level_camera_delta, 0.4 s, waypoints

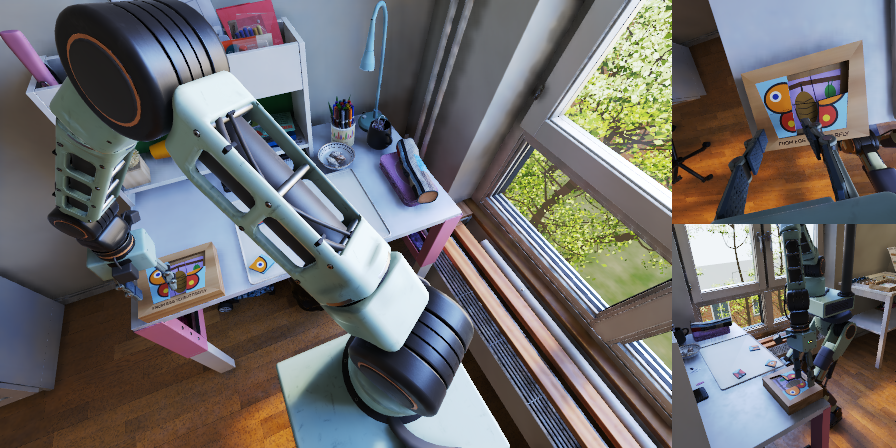R -427 650 274, -11 99 -3, 91 11 40, 62. Base. Head -22 55. Camera 729, 0 82 57, 100 0 0

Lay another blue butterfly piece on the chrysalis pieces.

R583500612502487494499
